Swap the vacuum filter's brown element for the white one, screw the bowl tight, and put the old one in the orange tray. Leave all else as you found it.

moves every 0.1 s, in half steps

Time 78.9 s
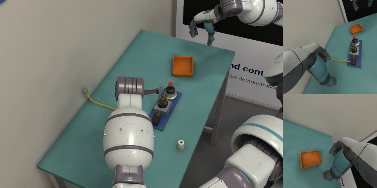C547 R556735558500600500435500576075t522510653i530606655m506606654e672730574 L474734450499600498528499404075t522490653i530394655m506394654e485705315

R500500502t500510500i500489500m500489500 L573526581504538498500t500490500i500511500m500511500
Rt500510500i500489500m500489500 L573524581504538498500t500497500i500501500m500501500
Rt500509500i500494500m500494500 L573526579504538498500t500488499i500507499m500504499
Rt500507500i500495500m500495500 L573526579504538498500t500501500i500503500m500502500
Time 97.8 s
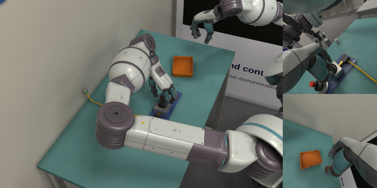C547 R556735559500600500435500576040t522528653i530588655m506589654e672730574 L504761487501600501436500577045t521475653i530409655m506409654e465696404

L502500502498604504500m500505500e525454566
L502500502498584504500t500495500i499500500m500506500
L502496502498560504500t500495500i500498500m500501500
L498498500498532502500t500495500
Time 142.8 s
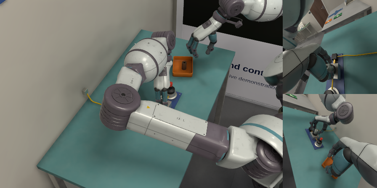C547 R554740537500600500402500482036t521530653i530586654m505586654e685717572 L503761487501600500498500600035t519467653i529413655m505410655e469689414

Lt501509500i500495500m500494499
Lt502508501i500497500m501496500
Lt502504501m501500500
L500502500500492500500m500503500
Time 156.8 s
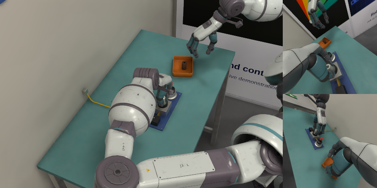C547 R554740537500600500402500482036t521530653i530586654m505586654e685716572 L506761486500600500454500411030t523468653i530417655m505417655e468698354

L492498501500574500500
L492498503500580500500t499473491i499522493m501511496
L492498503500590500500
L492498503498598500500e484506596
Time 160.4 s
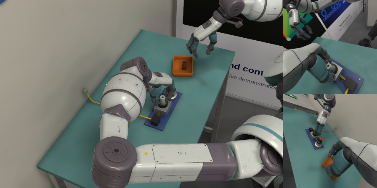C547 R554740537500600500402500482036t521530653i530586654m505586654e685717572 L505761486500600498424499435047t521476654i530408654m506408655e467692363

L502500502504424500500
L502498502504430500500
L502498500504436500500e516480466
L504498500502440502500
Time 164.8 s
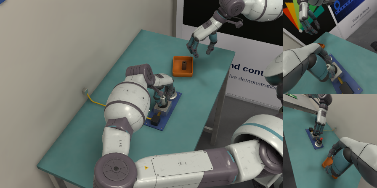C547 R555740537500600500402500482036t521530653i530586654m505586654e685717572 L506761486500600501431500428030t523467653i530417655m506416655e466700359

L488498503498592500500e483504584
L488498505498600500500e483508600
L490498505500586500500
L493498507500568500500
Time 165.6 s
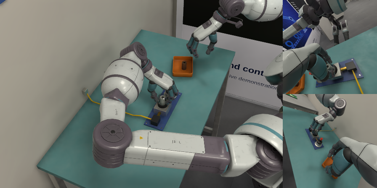C547 R554740537500600500402500482036t521530653i530586654m505586654e685716572 L505761486501600501403501523030t524466653i530416655m505416655e463700389

L495498507498534502500
L496498504500514502500t492474491
hold
hold
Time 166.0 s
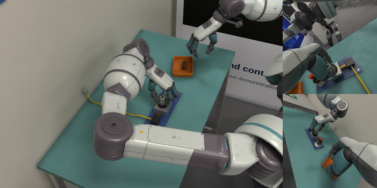C547 R554740537500600500402500482036t521530653i530586654m505586654e685716572 L505761486501600500409500541029t527465653i531416655m505416655e464700393

L496498504500526502500t489475491
L496498504500546502500e505498544
L496498504500536502500
Lt485475491m502513495
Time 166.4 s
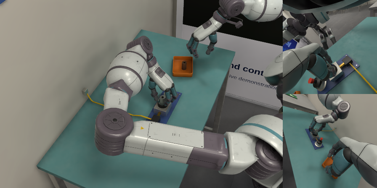C547 R554740537500600500402500482036t521530653i530586654m505586654e685717572 L505761486501600500418500558028t530465653i530416655m504417655e464700398

hold
L496498504500506500500t482475491
hold
hold
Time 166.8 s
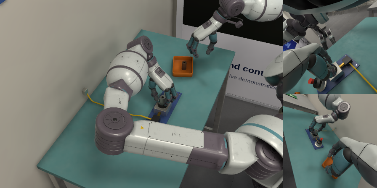C547 R554740537500600500402500482036t521530653i530586654m505586654e685717572 L505761486501600500419501558028t529465653i530416655m504417655e464700399

L496498504500506502500t493482495i500517495m502510497
Lt495494499i500506499m501504499
Lt499500500i499500500m500499500
Lt498501500i499500500
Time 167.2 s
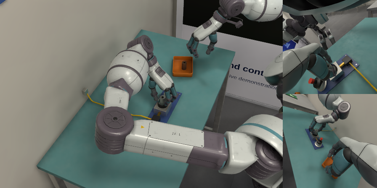C547 R554740537500600500402500482036t521530653i530586654m505586654e685717572 L504761486500600500419500559031t531465653i530413655m504415655e464699399

Lt498501500i500501500
Lt499502499i500501499m500500499
Lt499503500i500500499m500498499
Lt497508500i500496499m501494499
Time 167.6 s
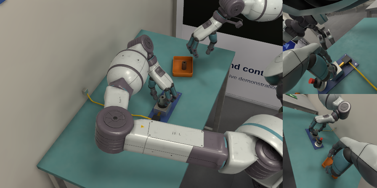C547 R554740537500600500402500482036t521530653i530586654m505586654e685717572 L504761487500600500420500560036t529468653i530411655m504412655e464699399

Lt495508500i500496499m502494499
Lt494506501m502496500
L502498500t495503500m501499500
L502492500t497504500i500497500m500497500
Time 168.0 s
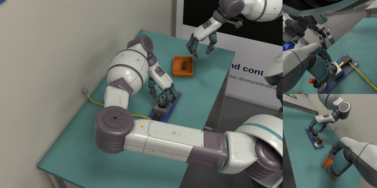C547 R554740537500600500402500482036t521530653i530586654m505586654e685717572 L504761486500600500420500560048t523476653i530408654m506407654e464699399

L500482500t498505500i500496500m500496500
L500464500
L500452498
L495446492
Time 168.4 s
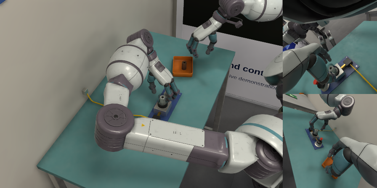C547 R554740537500600500402500482036t521530653i530586654m505586654e685717572 L504754486500600500420500560056t522480653i530404654m506404654e465696399

L488446483
L474450463e498494460
L460458442
L448462425
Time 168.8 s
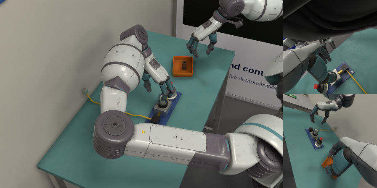C547 R554740537500600500402500482036t521530653i530586654m505586654e685716572 L499743479500600501420500560056t522480653i530404654m506403654e465694391

L443464420
L447468423
L455474434
L467482455e507488457
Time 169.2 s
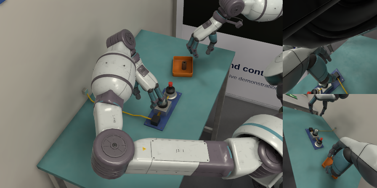C547 R554740537500600500402500482036t521530653i530586654m505586654e685717572 L487736462501600501420500560056t522480653i530404654m506403654e465694374

L481490476e508482477
L493496491
hold
hold
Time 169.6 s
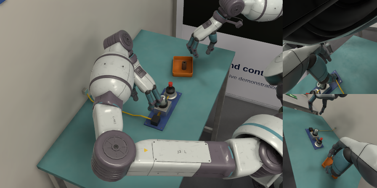C547 R554740537500600500402500482036t521530653i530586654m505586654e685717572 L486735460500600500420500560056t522480653i530404654m506403654e466692371

hold
hold
hold
hold
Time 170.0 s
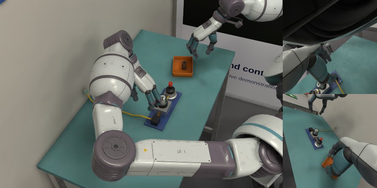C547 R554740537500600500402500482036t521530653i530586654m505586654e685717572 L486735460500600500420500560056t522480653i530404654m506403654e466692371

hold
hold
hold
hold
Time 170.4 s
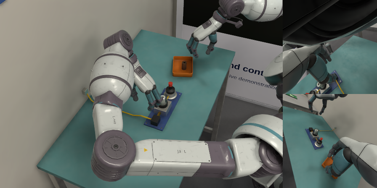C547 R554740537500600500402500482036t521530653i530586654m505586654e685717572 L486735460500600500420500560056t522480653i530404654m506403654e466692371

done
